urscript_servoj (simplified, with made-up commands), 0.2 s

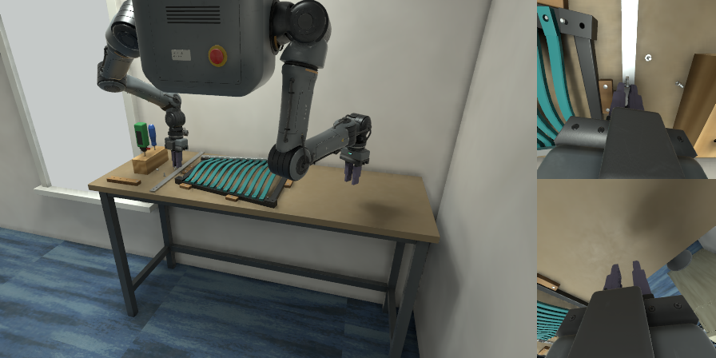R joints -14 -7 27 115 4 -99 7, 301 -392 114, 0 0 -100, -61 -79 0, 23. L joints 41 51 -70 75 -69 -21 -85, 402 389 43, -12 1 -99, 18 98 -1, 10. Torso joints 585. Base. Camera -865 -393 641, 87 24 -42, 27 -96 0
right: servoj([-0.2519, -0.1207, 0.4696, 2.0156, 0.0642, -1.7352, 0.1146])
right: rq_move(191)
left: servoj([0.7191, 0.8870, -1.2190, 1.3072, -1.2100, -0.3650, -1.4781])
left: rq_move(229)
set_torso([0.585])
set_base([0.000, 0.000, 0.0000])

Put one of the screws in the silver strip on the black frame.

right: servoj([-0.2539, -0.1216, 0.4697, 2.0170, 0.0640, -1.7349, 0.1144])
left: servoj([0.6485, 1.0274, -1.1465, 1.4847, -1.0865, -0.2685, -1.4945])
left: rq_move(255)
set_base([0.000, 0.000, 0.0002])
